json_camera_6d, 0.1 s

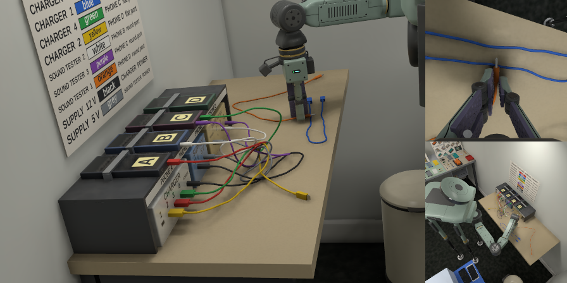R 219 -73 1506, 17 91 38, 1 39 -92, 7. Base. Camera 1360, -17 -91 -38
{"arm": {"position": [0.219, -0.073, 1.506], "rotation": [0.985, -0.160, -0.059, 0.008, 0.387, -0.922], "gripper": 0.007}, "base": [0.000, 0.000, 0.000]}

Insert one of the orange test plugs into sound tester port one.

{"arm": {"position": [0.215, -0.092, 1.497], "rotation": [0.984, -0.138, -0.111, -0.048, 0.395, -0.917], "gripper": 0.000}, "base": [0.000, 0.000, 0.000]}
